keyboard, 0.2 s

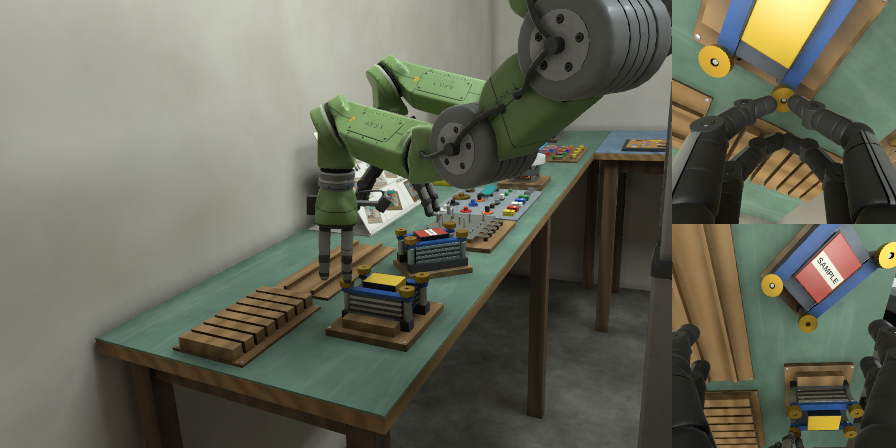R 99 314 1166, 0 100 0, 86 0 -50, 126, tips 18 -80 143, 18 80 143, -18 80 143, -18 -80 143. L -27 364 948, -9 100 1, -1 1 -100, 8, tips 20 10 147, 18 -14 147, -18 -5 145, -18 5 145. Base. Camera 464, -2 28 96, 100 7 0

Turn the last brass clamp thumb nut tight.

L> d1 w2 e8 x8
